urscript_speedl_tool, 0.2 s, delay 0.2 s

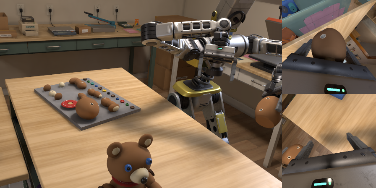R 313 359 1033, -14 79 -60, -97 0 23, 110. L 540 474 1004, -44 62 -66, 22 -64 -74, 98. Base. Camera 625, 3 40 92, 100 -8 0

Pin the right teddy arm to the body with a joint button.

speedl(in_tool([0.001, 0.005, 0.003, 0.00, 0.00, 0.00]), a=5) # right
rq_move(0) # right
speedl(in_tool([-0.005, 0.001, 0.002, 0.00, 0.00, 0.00]), a=5) # left
rq_move(51) # left
set_base([-0.003, 0.000, -0.39])
